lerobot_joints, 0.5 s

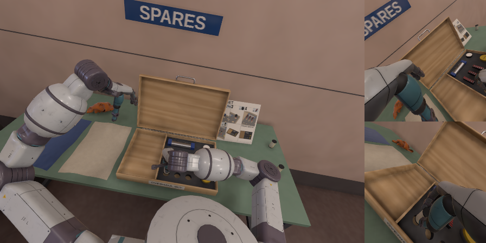R joints 118 19 -77 125 51 -100 81, 594 139 101, 1 0 -100, 96 27 1, 24, tips 21 34 154, 29 78 155, 6 78 154. L joints 134 69 -57 105 92 -92 18, 680 377 382, 1 0 -100, -94 33 -1, 119, tips 21 14 152, 30 -130 154, 6 -130 154. Torso joints 277. Base. Camera 62 102 928, 74 0 -67, 11 -98 13
{"right_j1.pos": 118.1, "right_j2.pos": 19.4, "right_j3.pos": -77.1, "right_j4.pos": 124.7, "right_j5.pos": 51.3, "right_j6.pos": -99.5, "right_j7.pos": 81.2, "right_grip.pos": 20, "right_thumb_x.pos": 21.3, "right_thumb_y.pos": 34.2, "right_thumb_z.pos": 153.6, "right_index_x.pos": 29.4, "right_index_y.pos": 78.1, "right_index_z.pos": 155.2, "right_middle_x.pos": 5.6, "right_middle_y.pos": 78.1, "right_middle_z.pos": 154.5, "left_j1.pos": 133.7, "left_j2.pos": 68.6, "left_j3.pos": -57.3, "left_j4.pos": 105.2, "left_j5.pos": 91.6, "left_j6.pos": -91.8, "left_j7.pos": 18.2, "left_grip.pos": 100, "left_thumb_x.pos": 21.4, "left_thumb_y.pos": 13.7, "left_thumb_z.pos": 151.9, "left_index_x.pos": 29.9, "left_index_y.pos": -129.6, "left_index_z.pos": 153.6, "left_middle_x.pos": 5.8, "left_middle_y.pos": -130.1, "left_middle_z.pos": 154.5, "t1.pos": 276.8, "forward.pos": 0.0, "left.pos": 0.0, "turn_left.pos": 0.0}

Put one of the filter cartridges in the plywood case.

{"right_j1.pos": 117.4, "right_j2.pos": 19.2, "right_j3.pos": -77.7, "right_j4.pos": 124.7, "right_j5.pos": 50.2, "right_j6.pos": -99.2, "right_j7.pos": 81.4, "right_grip.pos": 7, "right_thumb_x.pos": 23.3, "right_thumb_y.pos": 47.2, "right_thumb_z.pos": 150.7, "right_index_x.pos": 29.0, "right_index_y.pos": 68.3, "right_index_z.pos": 152.4, "right_middle_x.pos": 5.8, "right_middle_y.pos": 74.6, "right_middle_z.pos": 153.3, "left_j1.pos": 133.7, "left_j2.pos": 68.6, "left_j3.pos": -57.3, "left_j4.pos": 105.2, "left_j5.pos": 91.7, "left_j6.pos": -91.8, "left_j7.pos": 18.2, "left_grip.pos": 100, "left_thumb_x.pos": 21.5, "left_thumb_y.pos": 13.6, "left_thumb_z.pos": 151.9, "left_index_x.pos": 29.9, "left_index_y.pos": -129.6, "left_index_z.pos": 153.6, "left_middle_x.pos": 5.8, "left_middle_y.pos": -130.1, "left_middle_z.pos": 154.5, "t1.pos": 276.8, "forward.pos": 0.1, "left.pos": -0.1, "turn_left.pos": 0.0}
